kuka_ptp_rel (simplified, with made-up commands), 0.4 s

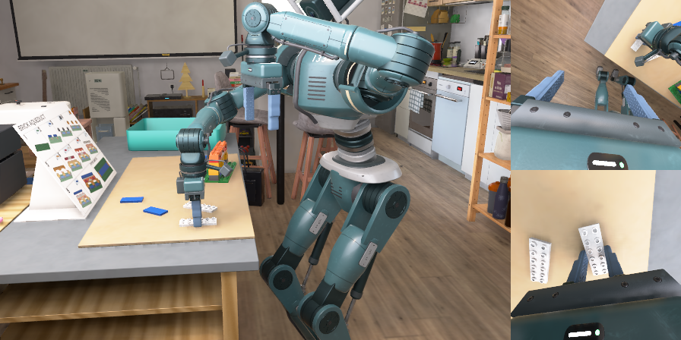R joints 70 -10 -83 49 -110 84 78, 502 93 20, -2 2 -100, 34 94 1, 31. L joints 113 60 -90 110 -72 104 -128, 401 272 302, 1 -1 -100, 0 -100 1, 110. Torso joints 387. Base. Camera 826 1175 487, -40 -87 -29, -91 42 -2

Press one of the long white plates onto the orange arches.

R: PTP_REL {A1 1.90, A2 10.68, A3 0.32, A4 18.82, A5 1.58, A6 4.28, A7 -1.87}
R: GRIP(0.0)
L: PTP_REL {A1 0.02, A2 -0.02, A3 0.01, A4 0.05, A5 0.01, A6 0.00, A7 0.06}
